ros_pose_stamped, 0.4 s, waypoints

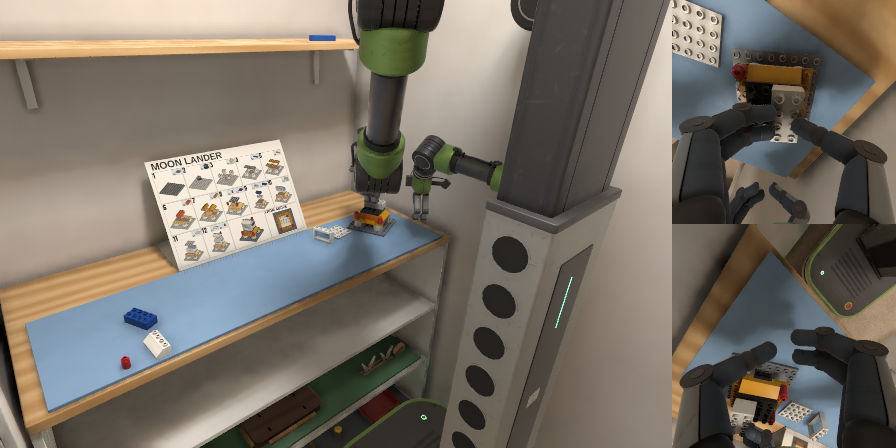R 357 -236 74, 0 0 -100, -75 66 0, 14, tips 0 -16 129, 12 15 130, -12 15 130. L 500 -190 91, 1 1 -100, 42 -91 0, 14, tips 0 16 130, 12 -16 131, -12 -16 130. Base. Camera -396 727 626, 69 -58 -44, -63 -77 3
right_pose: {position: {x: 0.3575, y: -0.2358, z: 0.0743}, orientation: {x: 0.412, y: -0.911, z: -0.001, w: 0.001}}
right_gripper: {position: 0.0137}
right_thumb: {thumb_x: 0.0000, thumb_y: -0.0158, thumb_z: 0.1289}
right_index: {index_x: 0.0115, index_y: 0.0150, index_z: 0.1302}
right_middle: {middle_x: -0.0115, middle_y: 0.0150, middle_z: 0.1302}
left_pose: {position: {x: 0.4997, y: -0.1904, z: 0.0906}, orientation: {x: -0.977, y: -0.213, z: -0.006, w: 0.002}}
left_gripper: {position: 0.0145}
left_thumb: {thumb_x: 0.0000, thumb_y: 0.0158, thumb_z: 0.1297}
left_index: {index_x: 0.0115, index_y: -0.0159, index_z: 0.1308}
left_middle: {middle_x: -0.0115, middle_y: -0.0157, middle_z: 0.1304}
base: {forward: 0.0000, left: 0.0000, turn_left: 0.000}

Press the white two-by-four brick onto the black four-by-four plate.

right_pose: {position: {x: 0.3575, y: -0.2356, z: 0.0744}, orientation: {x: 0.412, y: -0.911, z: -0.001, w: 0.001}}
right_gripper: {position: 0.0134}
right_thumb: {thumb_x: 0.0000, thumb_y: -0.0160, thumb_z: 0.1290}
right_index: {index_x: 0.0115, index_y: 0.0145, index_z: 0.1294}
right_middle: {middle_x: -0.0115, middle_y: 0.0157, middle_z: 0.1302}
left_pose: {position: {x: 0.4957, y: -0.1860, z: 0.0709}, orientation: {x: -0.977, y: -0.213, z: -0.001, w: 0.009}}
left_gripper: {position: 0.0000}
left_thumb: {thumb_x: 0.0000, thumb_y: 0.0089, thumb_z: 0.1261}
left_index: {index_x: 0.0115, index_y: -0.0115, index_z: 0.1285}
left_middle: {middle_x: -0.0115, middle_y: -0.0113, middle_z: 0.1286}
base: {forward: 0.0000, left: 0.0001, turn_left: 0.000}
